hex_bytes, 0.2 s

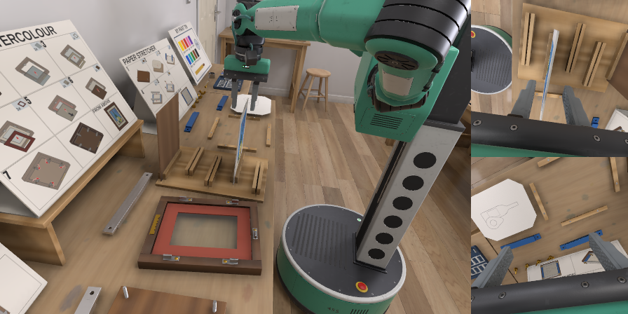R 43 207 1104, 0 100 0, -33 0 -94, 110. L 43 286 717, 0 100 0, -99 0 16, 39. Base. Camera 1316, 4 54 84, 100 -7 0

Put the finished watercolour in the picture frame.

8038057FE8008008000007E08038B3800800800A4C800800800
